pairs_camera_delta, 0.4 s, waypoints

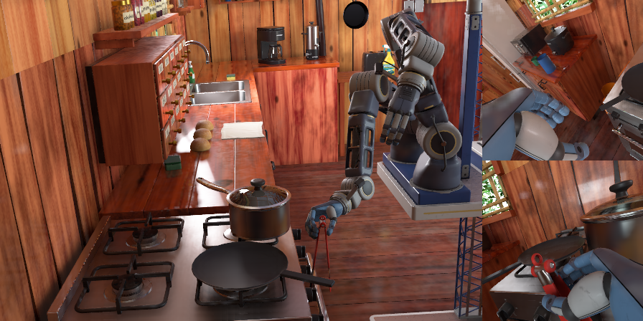R 212 185 1428, -10 66 -75, -99 -8 6, 18, tips 13 23 104, 18 54 105, 3 54 106, -10 55 102. L 334 -58 1246, -23 89 39, 33 -31 89, 42, tips 13 -12 105, 18 -67 105, 3 -66 105, -10 -67 102. Camera 1588, -6 -95 -31

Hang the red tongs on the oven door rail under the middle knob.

R: position x=+3 y=+114 z=+75 rotation rx=+0.0 ry=-0.1 rz=+0.3 grip=-15 thumb thumb_x=+1 thumb_y=+12 thumb_z=-4 index index_x=-1 index_y=-6 index_z=-2 middle middle_x=+0 middle_y=-5 middle_z=-2 ring ring_x=+0 ring_y=-1 ring_z=+0 | L: position x=+0 y=+0 z=+0 grip=+1 thumb thumb_x=-1 thumb_y=-1 thumb_z=+0 index index_x=+1 index_y=+1 index_z=+0 middle middle_x=+0 middle_y=+0 middle_z=+0 ring ring_x=+0 ring_y=+0 ring_z=+0
